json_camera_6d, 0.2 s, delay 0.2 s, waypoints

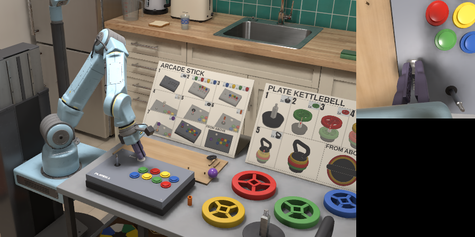R -129 126 1630, 38 89 26, -38 41 -83, 7. Camera 912, 1 -90 -44
{"arm": {"position": [-0.129, 0.126, 1.630], "rotation": [0.845, -0.216, -0.490, -0.377, 0.409, -0.831], "gripper": 0.007}}

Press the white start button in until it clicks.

{"arm": {"position": [-0.129, 0.135, 1.635], "rotation": [0.850, -0.222, -0.477, -0.365, 0.406, -0.838], "gripper": 0.009}}
